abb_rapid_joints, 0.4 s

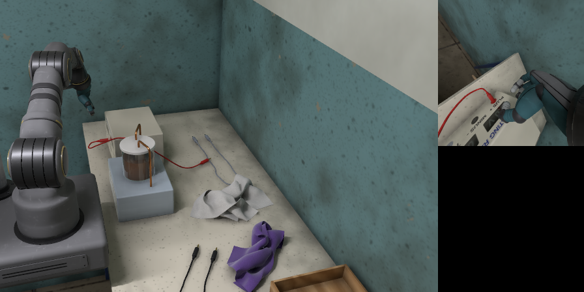R joints -79 57 1 54 -17 52 -11, 203 560 127, 33 -37 -87, 0 92 -39, 14, tips 14 20 91, 14 58 92, 5 36 62. Torso joints 583. Base. Camera 137 -900 836, 29 82 -50, 95 -31 4
MoveAbsJ [-79.4,57.1,1.1,54.2,-16.7,51.6,-11.5], vmax, fine, tool0;
g_MoveTo 14.3;
Set_thumb [14.1,20.3,90.8];
Set_index [14.1,57.9,92.0];
Set_middle [5.3,36.4,62.3];
Set_torso [582.8];
Set_base [0.0,0.0,0.0];

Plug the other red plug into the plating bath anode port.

MoveAbsJ [-69.6,42.0,4.3,68.1,-15.1,46.6,-24.8], vmax, fine, tool0;
g_MoveTo 14.2;
Set_thumb [14.1,20.7,91.2];
Set_index [14.1,57.8,92.1];
Set_middle [5.3,36.3,61.9];
Set_base [0.1,0.0,0.0];
